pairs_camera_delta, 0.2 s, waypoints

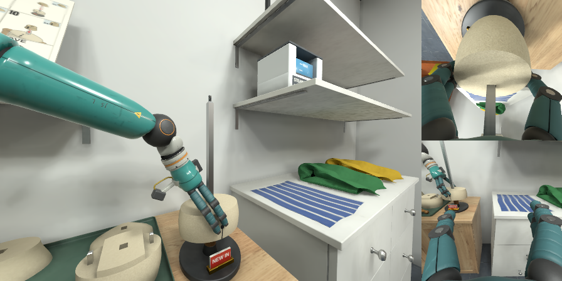R 386 126 162, -46 1 89, 88 -10 46, 126, tips 0 -75 146, 12 74 147, -12 74 147. L -11 181 366, 43 87 26, -48 -2 88, 108, tips 0 64 146, 12 -62 147, -12 -62 146. Base. Head -12 2. Camera 1115, 0 -100 -3

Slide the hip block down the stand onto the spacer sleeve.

R: position x=+0 y=+0 z=+1 rotation rx=-0.1 ry=+0.3 rz=+0.6 thumb thumb_x=+0 thumb_y=+1 thumb_z=+0 index index_x=+0 index_y=+0 index_z=+0 middle middle_x=+0 middle_y=+0 middle_z=+0 | L: position x=-1 y=+1 z=+2 rotation rx=-0.1 ry=-0.8 rz=+0.2 grip=-3 thumb thumb_x=+0 thumb_y=+1 thumb_z=+0 index index_x=+0 index_y=-1 index_z=+0 middle middle_x=+0 middle_y=-1 middle_z=+0 | base forward=+0 left=+0 turn_left=+0.0 | head pan=-0.3 tilt=+0.3
